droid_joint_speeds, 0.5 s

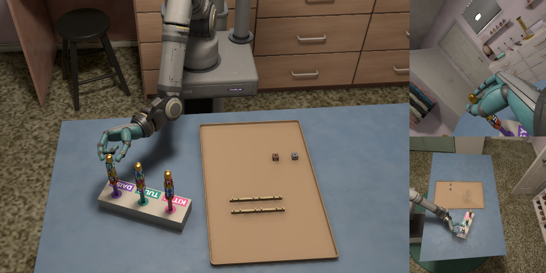R joints 16 34 0 109 37 -57 67, 602 -242 1015, 99 -16 -5, -16 -99 0, 13, tips 13 21 105, 13 58 105, 6 36 62. Torso joints 515. Base. Camera 1371 -81 1852, -70 5 -71, 8 100 0

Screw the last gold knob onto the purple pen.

[0.38, -0.01, -0.01, 0.02, -1.33, 0.12, 0.77, 0.86, 0.000, 0.004, -0.001, 0.000, -0.005, -0.001, 0.000, -0.001, 0.002, 0.000, 0.000, 0.000, 0.000]
